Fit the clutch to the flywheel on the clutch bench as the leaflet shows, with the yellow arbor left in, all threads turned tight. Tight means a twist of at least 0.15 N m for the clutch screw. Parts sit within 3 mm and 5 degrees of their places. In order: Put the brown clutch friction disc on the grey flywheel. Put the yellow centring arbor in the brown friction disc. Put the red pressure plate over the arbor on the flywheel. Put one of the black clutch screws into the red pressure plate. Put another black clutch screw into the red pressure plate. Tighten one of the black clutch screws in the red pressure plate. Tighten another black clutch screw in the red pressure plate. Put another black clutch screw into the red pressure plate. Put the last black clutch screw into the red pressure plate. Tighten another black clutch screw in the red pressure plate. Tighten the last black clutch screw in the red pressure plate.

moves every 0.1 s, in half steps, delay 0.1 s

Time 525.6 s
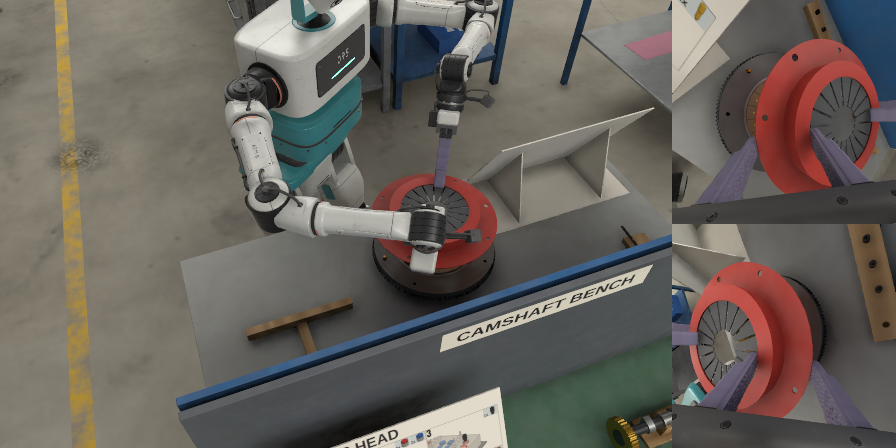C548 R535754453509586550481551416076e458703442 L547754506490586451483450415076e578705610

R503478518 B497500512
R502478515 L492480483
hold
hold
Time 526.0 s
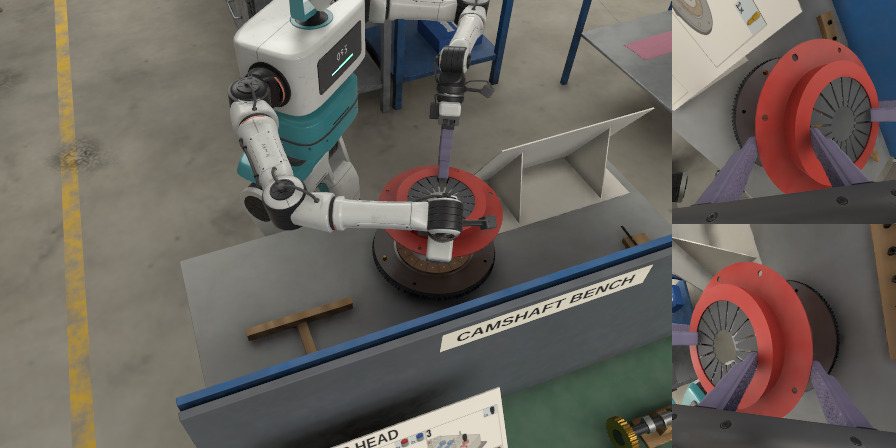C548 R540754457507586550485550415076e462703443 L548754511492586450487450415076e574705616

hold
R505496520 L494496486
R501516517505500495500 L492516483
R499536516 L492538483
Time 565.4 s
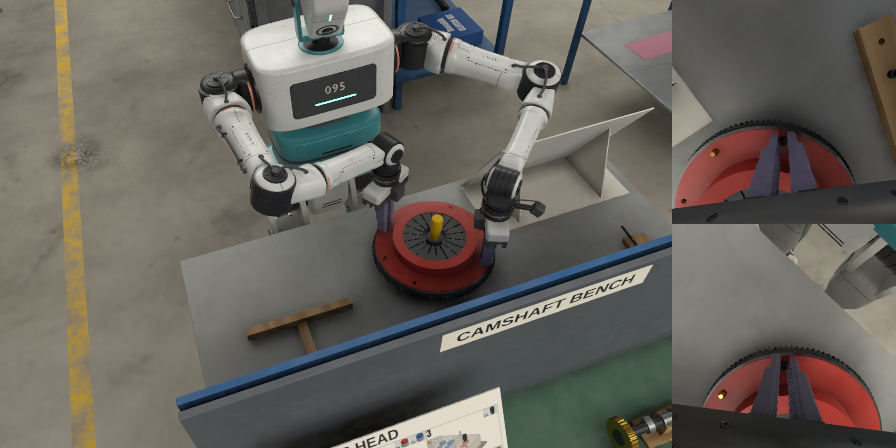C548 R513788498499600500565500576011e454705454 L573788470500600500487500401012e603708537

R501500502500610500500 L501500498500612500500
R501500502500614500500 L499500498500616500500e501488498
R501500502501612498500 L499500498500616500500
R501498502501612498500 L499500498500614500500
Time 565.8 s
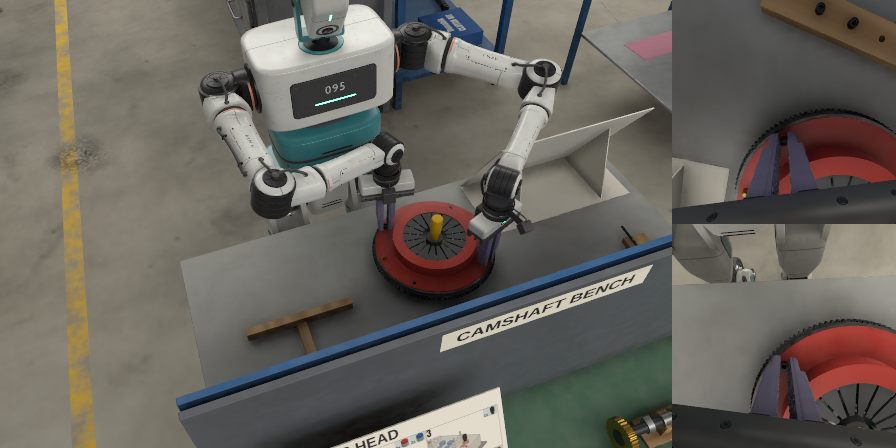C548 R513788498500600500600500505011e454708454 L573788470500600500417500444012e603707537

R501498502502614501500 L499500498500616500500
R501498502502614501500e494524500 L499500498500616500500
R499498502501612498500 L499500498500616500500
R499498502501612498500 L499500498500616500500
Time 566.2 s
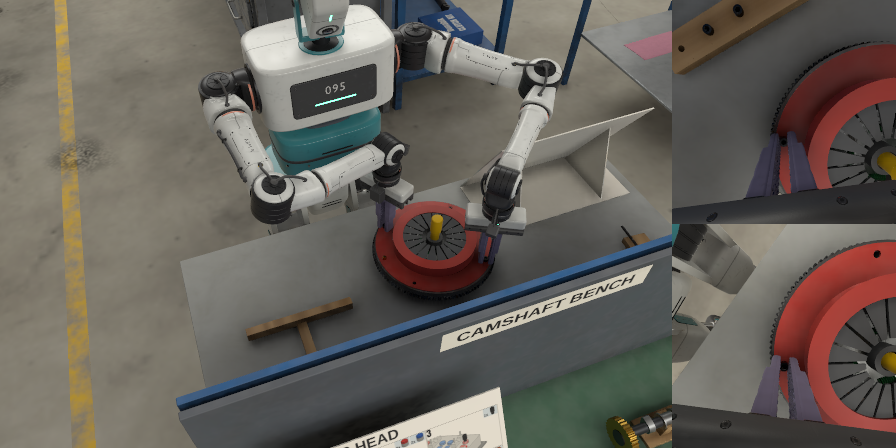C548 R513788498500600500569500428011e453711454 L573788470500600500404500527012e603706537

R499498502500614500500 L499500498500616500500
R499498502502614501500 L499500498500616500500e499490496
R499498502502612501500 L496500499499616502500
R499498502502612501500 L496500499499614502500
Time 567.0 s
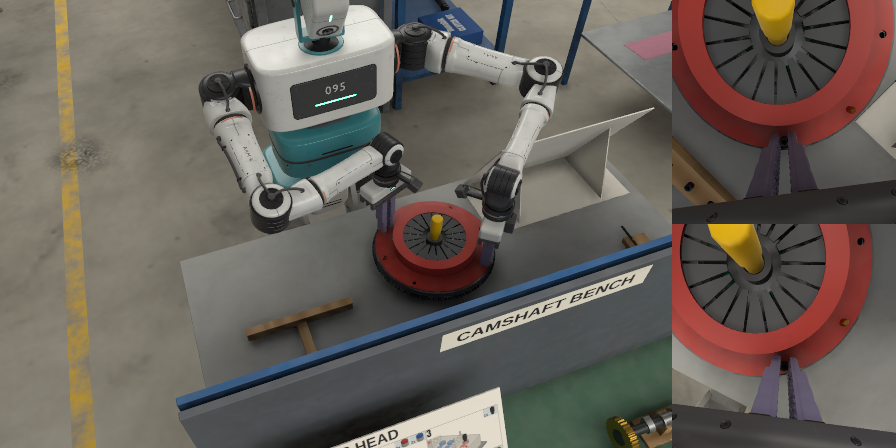C548 R513788498500600500419500442011e451720455 L573788469500600500545500589012e603705537

R501498504502612501500 L498500499500616500500
R501498504502612501510 L498500499500616500510
R501498504500614500500 L498500499500616500500
R501498504500606500500 L498500499500606500500
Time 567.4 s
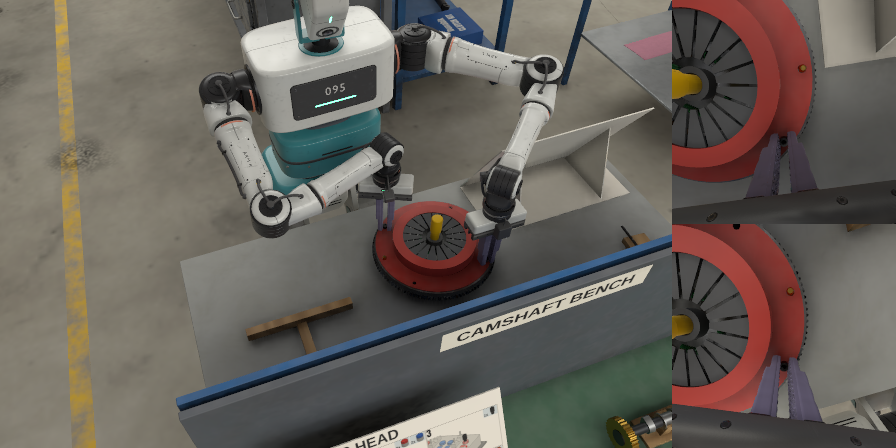C548 R513788498500600500403500523011e451726457 L573788469500600500597500522012e603704536

R501498504502564501500 L498500499500566500500
R501498504502522499500 L498500499500524500500
hold
hold
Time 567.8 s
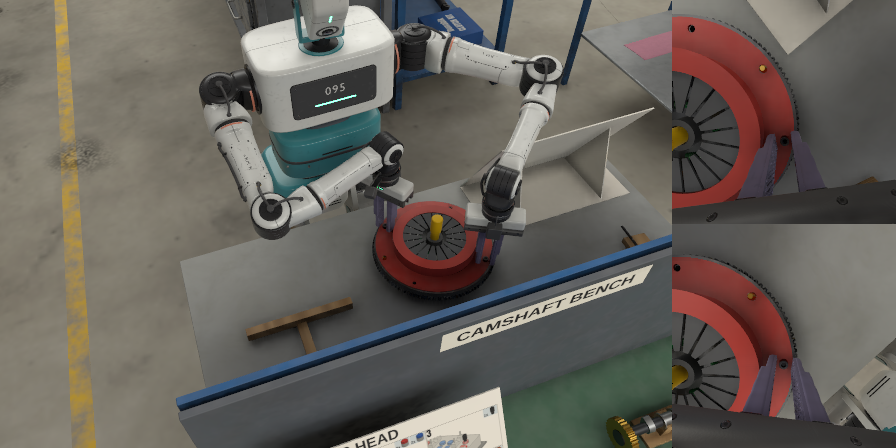C548 R513788498500600500419500559021e450730458 L573788469500600500598500481022e603704536

hold
hold
R501500498500454500500 L500500500500450500500
R501500498500406500500 L500500500500402500500
R500500500500390500500 L500500500500386500500e499498498
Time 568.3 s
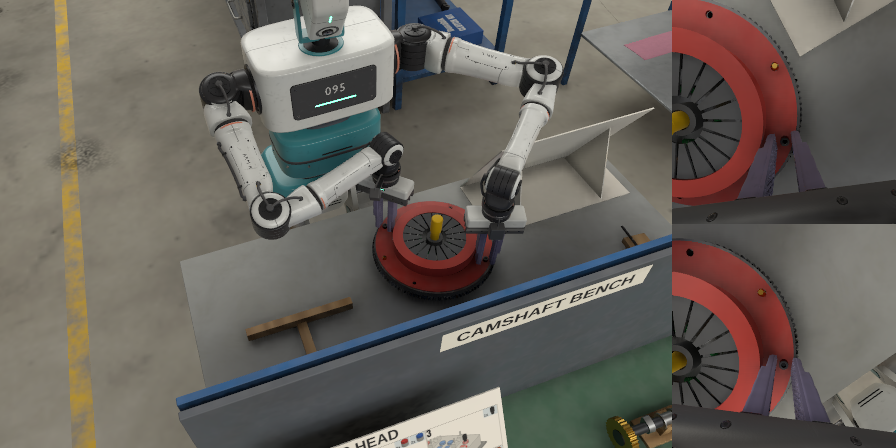C548 R513788498500600501407500537021e450729458 L573788469500600500600500508022e603704536

R499500502500388500500 L500500500500386500500
R500500500500388500500 L500500500500386500500
R500500500500388500500 L502500501500384500500
R500500500501388498500 L500500500500384500500
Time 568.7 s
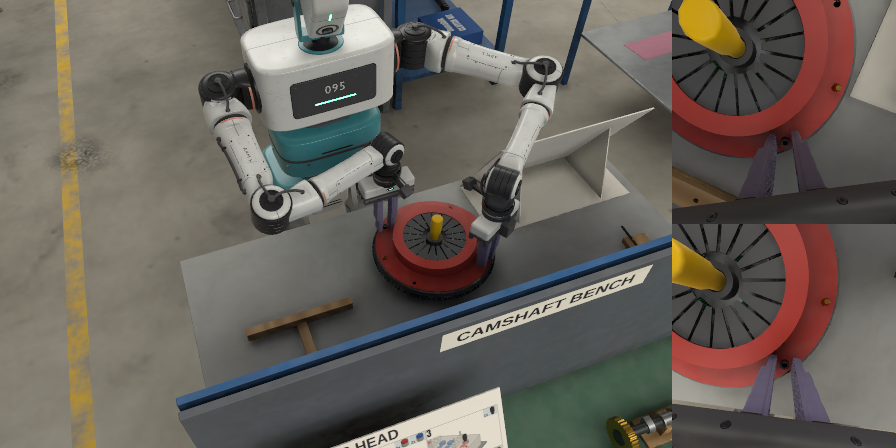C548 R513788498499600500411500455021e451722456 L573788469500600500559500581022e603704536

R500498500501388498500 L500500500500384500500
R500500500500388500500 L500500500500384500500e500500500
R502500501500388500500 L500500500500386500500
R500500500501388498500 L500500500500386500500
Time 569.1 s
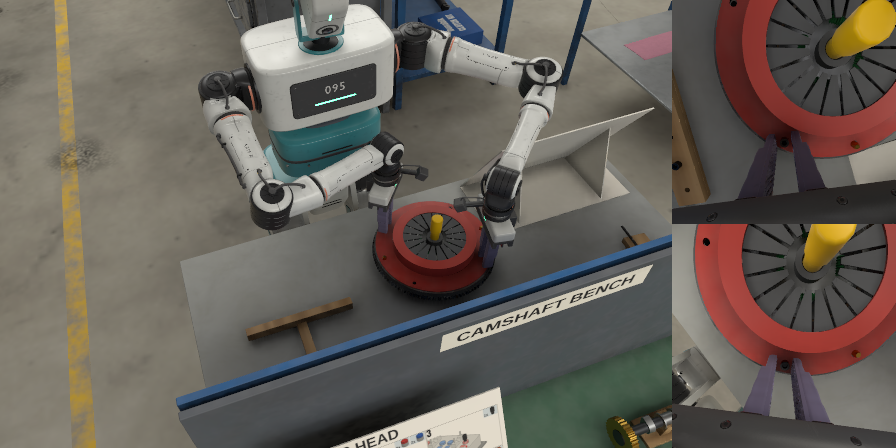C548 R513788498500600500476500403021e452717455 L573788469500600500474500597022e603705536

R500500500501388498500 L500500500500384500500
R500500500500388500500 L500500500500384500500e500500500
R500500500500388500500 L500500500500386500500
R500498500500388500500 L500500500500386500500
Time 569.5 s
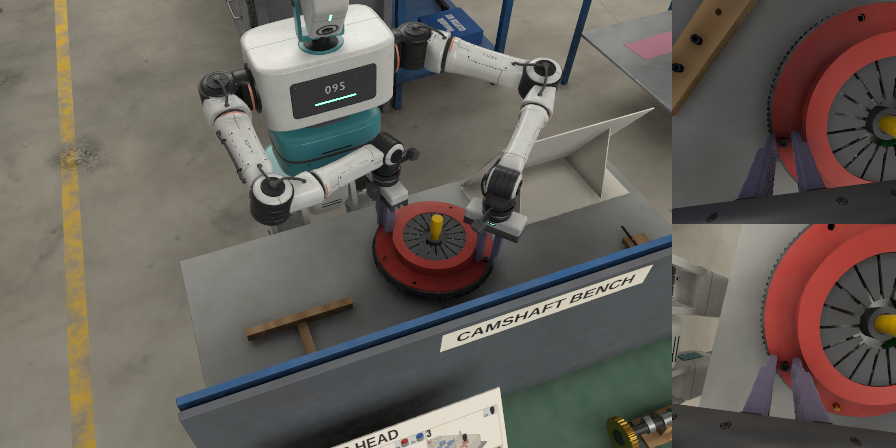C548 R513788498500600500557500418021e453713454 L573788469500600500409500542022e603706536

R500500500500388500500 L500500500500384500500
R500500500500388500500 L500500500501384498500
R500500500500388500500 L500500500501384498500e500500500
R500500500500388500500 L498500499500386500500
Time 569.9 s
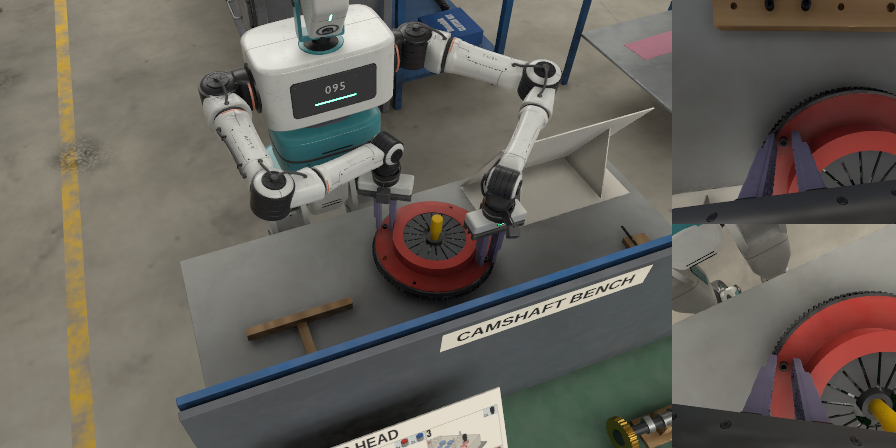C548 R513788498500600500599500489021e454709454 L573788469500600500410500457022e603707537

R500500500500388500500 L500500500500386500500
R500500500500388500500 L500500500500384500500
R500500500500396500478 L500500500500392500478e500500500
R500500500500436500500 L500500500500434500500
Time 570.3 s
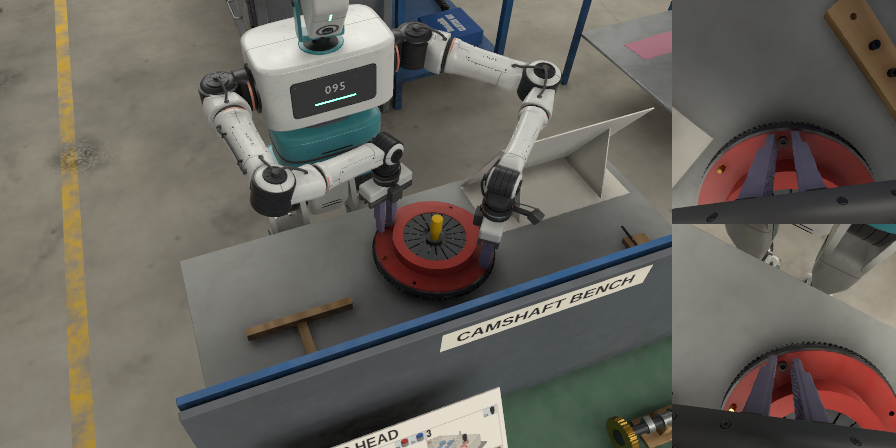C548 R513788498500600500574500567021e454706454 L573788469500600500475500403022e603708537

R500500500500478500500 L500500500500478500500
hold
L501500498500500500500
hold
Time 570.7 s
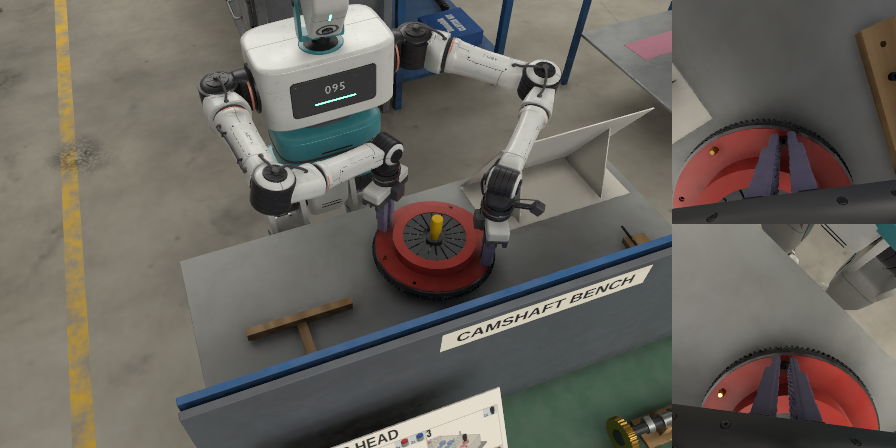C548 R513788498500600500560500580012e454705454 L573788469500600500494500400012e603708537

R501500502500508500500 L501500498500508500500
R501500502500548500500 L501500498500550500500
R501500502502590501500 L501500498500592500500
R501500502502610501500 L501500498498612499500
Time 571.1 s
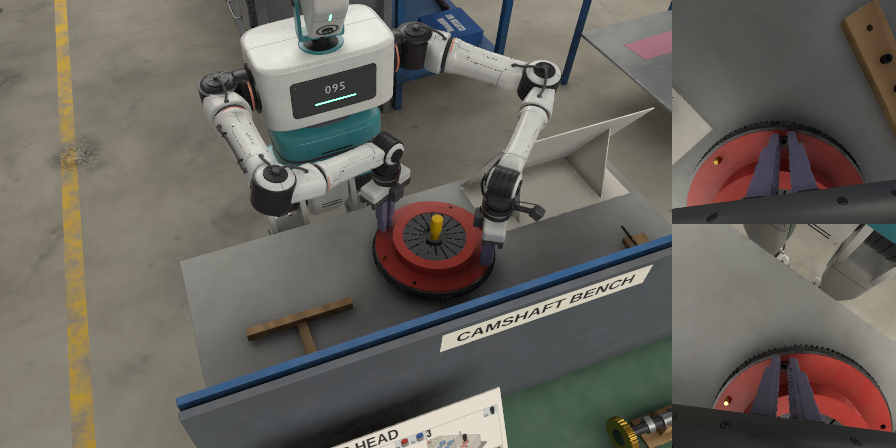C548 R513788498500600500577500563012e455705454 L573788470500600501469501405012e603708537

R501500502500614500500e492522498 L501500498498616499500
R501500502500614500500 L501500498500618500500
R501500502501614498500 L499500498499618502500e501488498
R501500502501614498500 L499500498499618502500
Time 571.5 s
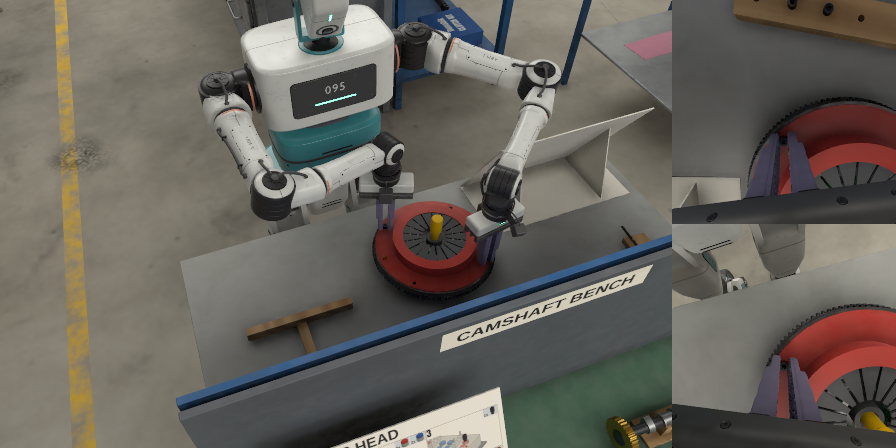C548 R513788498499600500599501484012e454709454 L573788470500600500407500462012e603707537

R501500502502614501500 L499500498498618499500
R499500502502614501500 L499500498498616499500
R499498502500614500500 L499500498499616502500
R499498502500612500500 L497500497500618500500
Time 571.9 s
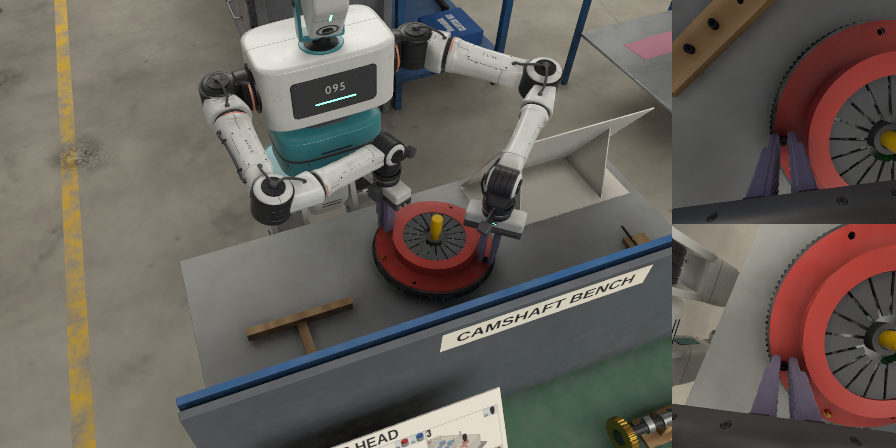C548 R513788498500600500552500415012e453713454 L573788470500600500412500547012e603706537

R499498502500612500500 L497500497500618500500
R499498502500614500500 L497500497499618502500e498492493
R499498502500614500500 L496500499499618502500
R499498502500614500500 L496500499500618500500
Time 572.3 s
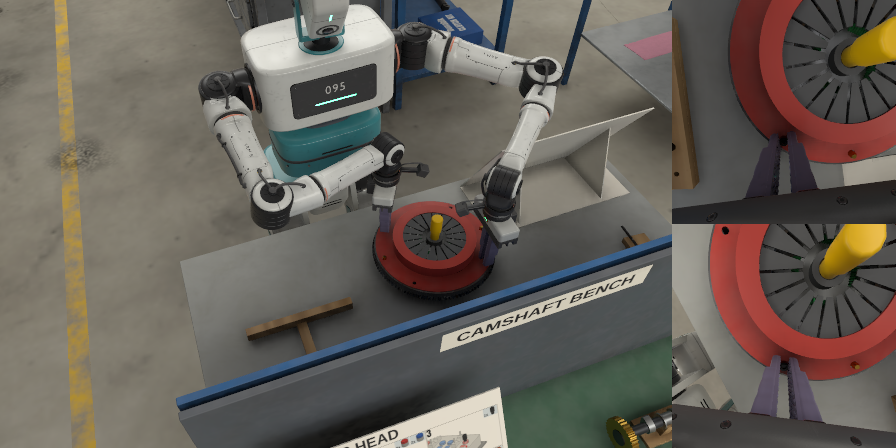C548 R513788498500600500470500405012e452717454 L573788470500600500480500598012e603705536

R499498504500612500500 L496500499500618500500
R499498504500612500500 L496500499500618500500
R499498504500614500500 L496500499500616500500
R501498504502614501500 L496500499500616500500
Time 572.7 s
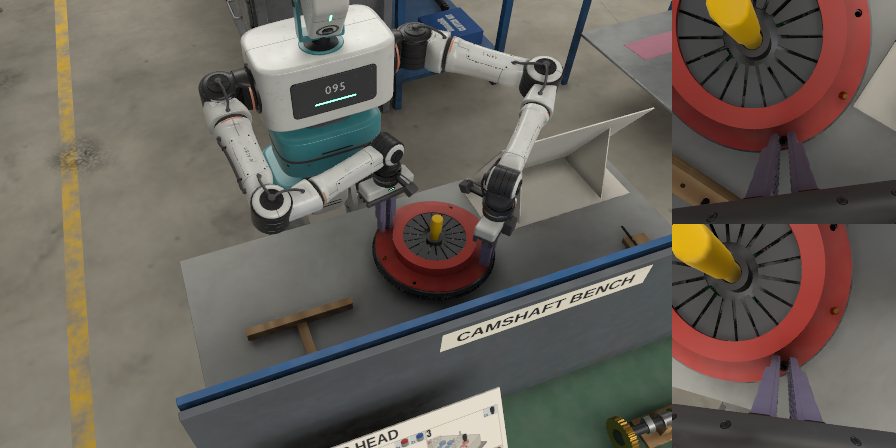C548 R513788498500600500408500460012e451721455 L573788469500600500563500578012e603705537

R501498504502612499510 L496500501500618500510e498492493
R501498504501612498500 L498500501502618501500
R501498504500606500500 L498500501502610501500
R501498504502566501500 L500500500500568500500
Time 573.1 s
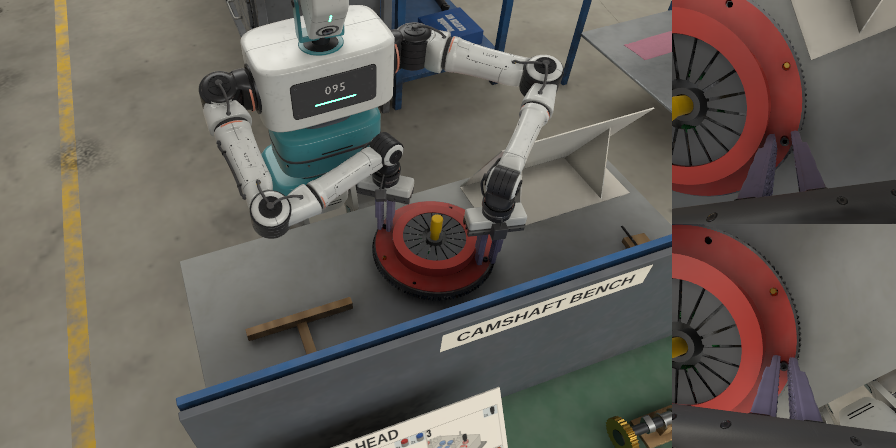C548 R513788498500600500409500542015e450727457 L573788469500600500600500502022e603704536

R500500500500524500500
R501500498500504500500
L500500500500500500500
R500500500
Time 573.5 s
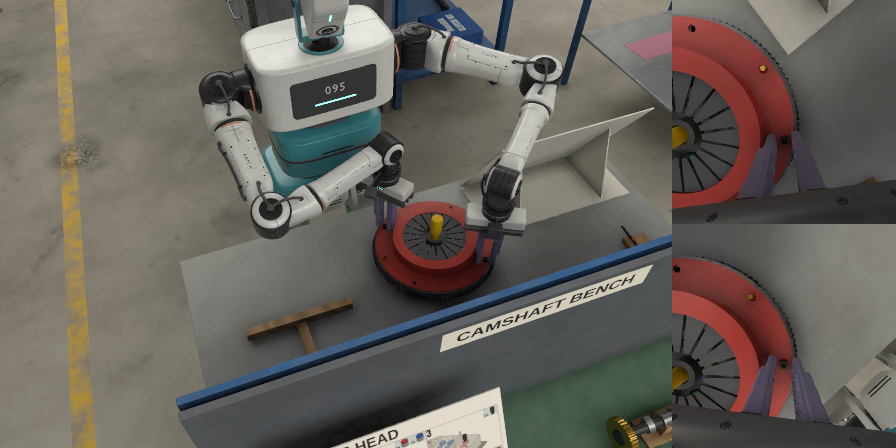C548 R513788498500600500419500559022e450730458 L573788469500600500598500482022e603704536

hold
hold
R500500500500454500500 L500500500500452500500
R500500500500408500500 L500500500500406500500
R500500500500394500500 L500500500500392500500
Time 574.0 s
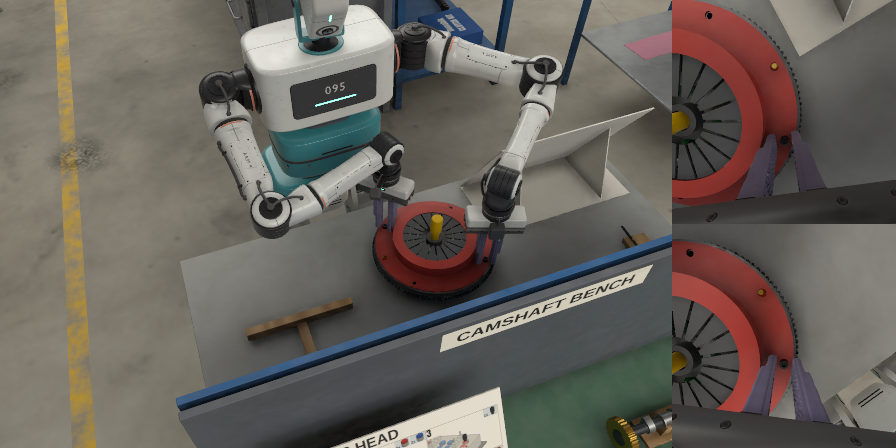C548 R513788498500600500407500538022e450729458 L573788469500600500600500507022e603704536

R500500500500394500500 L500500500500390500500e500498500
R500500500501392498500 L500500500500390500500
R500500500501392498500 L500500500500390500500
R500500500500392500500 L500502500500388500500
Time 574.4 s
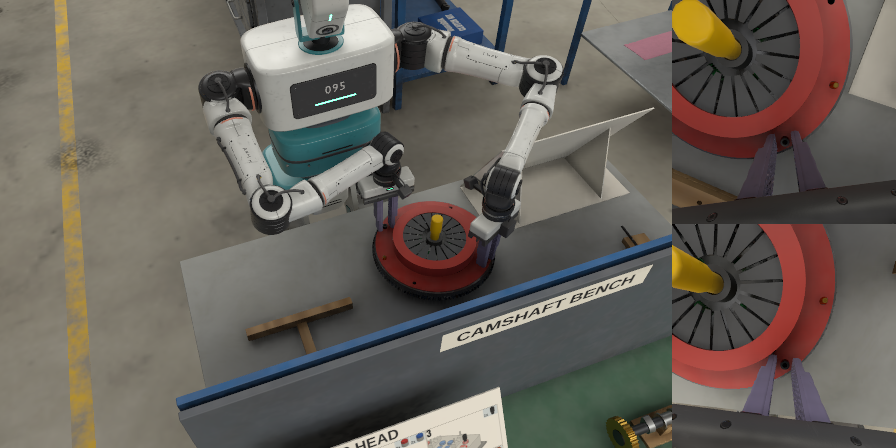C548 R513788498500600500409500458022e451722456 L573788469500600500562500578022e603704536

R500498500500392500500 L500500500500388500500
R500500500500392500500 L500500500500390500500e500500500
R500500500500392500500 L500500500500390500500
R500500500500392500500 L500500500500390500500
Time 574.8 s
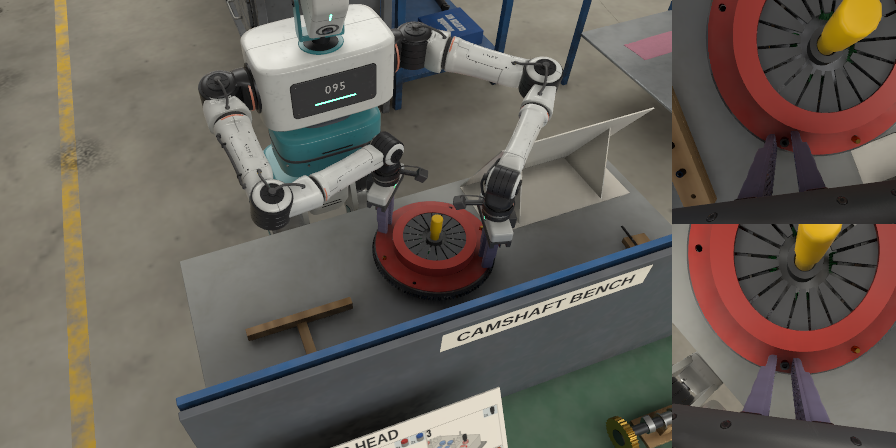C548 R513788498500600500469500405022e452717455 L573788469500600500483500598022e603705536

R500500500500392500500 L500500500500390500500
R500500500502394501500 L500500500500390500500e501498502
R500500500502394501500 L500500500500390500500
R500500500501392498500 L500500500500390500500
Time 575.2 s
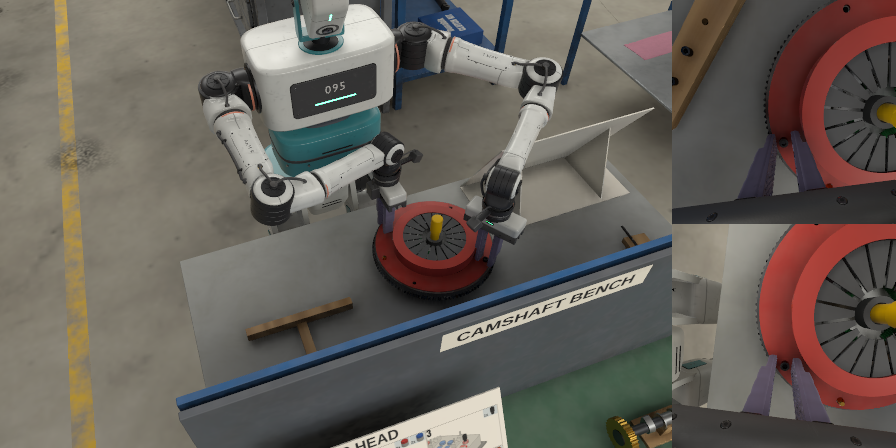C548 R513788498499600500548501412022e453713454 L573788469500600500415500553022e603706536

R500500500501392498500 L500500500500390500500
R500500500500392500500 L500500500500390500500
R500500500500392500500 L500500500500388500500
R500500500500392500500 L500500500500388500500e500500500
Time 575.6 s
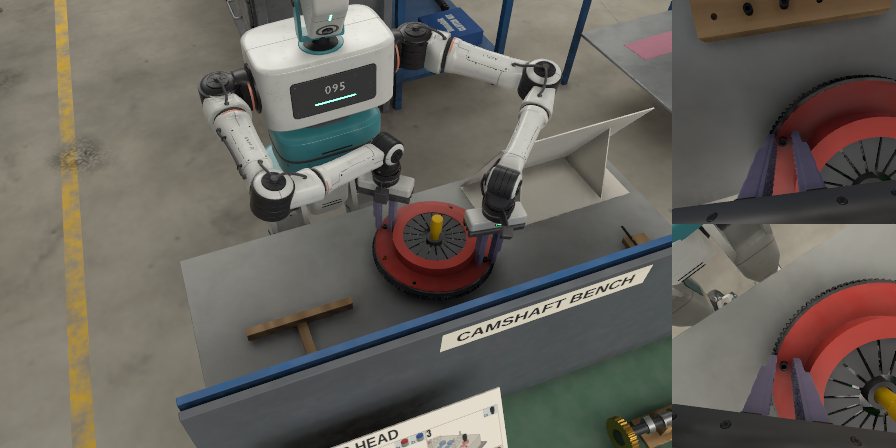C548 R513788498500600500597500476022e454709454 L573788469500600500404500472022e603707537

R500500500500392500500 L500500500500390500500
R500500500500392500500 L500500500500390500500
R500500500500394500500 L500500500500390500500
R500500500500394500500 L500500500500390500500e500500500
